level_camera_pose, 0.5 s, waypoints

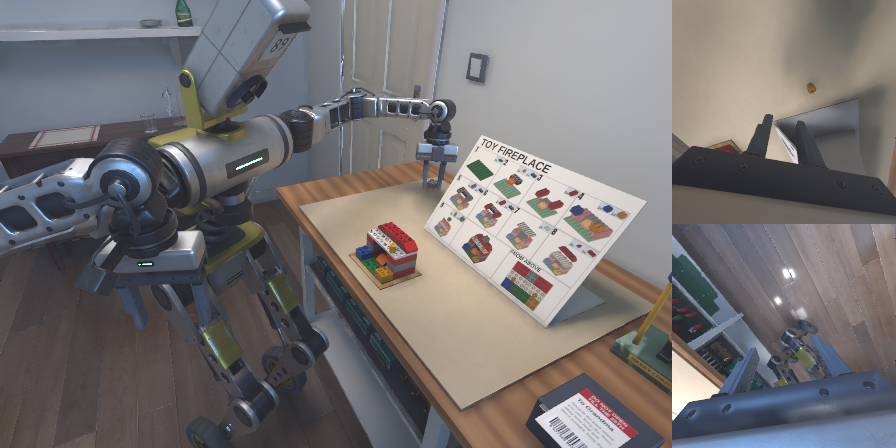R -218 365 357, 0 100 0, -100 0 -9, 73. L 287 465 988, -3 99 -16, 99 0 -16, 32. Base. Camera 588, 0 52 85, 100 -1 0
R446591339500600500400500491073 L572616497497599484599500484032 B500500500

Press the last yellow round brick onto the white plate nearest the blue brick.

L583632501499598482600500495032
